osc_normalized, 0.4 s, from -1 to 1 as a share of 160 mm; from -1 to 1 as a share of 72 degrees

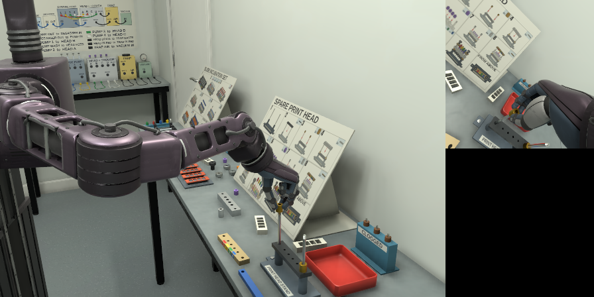R 570 -167 156, 2 2 -100, 96 27 3, 6, tips 13 29 105, 21 48 106, 6 48 105, -8 36 47, -18 35 42. Base. Camera 413 -968 559, 5 94 -33, 100 -6 -3

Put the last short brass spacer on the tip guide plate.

[0.000, 0.000, -0.174, 0.000, 0.000, 0.000, 1.00, 0.000, 0.000, 0.000, 0.000, 0.000, 0.000, 0.000, 0.000, 0.000, 0.000, 0.000, 0.000, 0.000, 0.000, 0.000, 0.000, 0.000, 0.000]
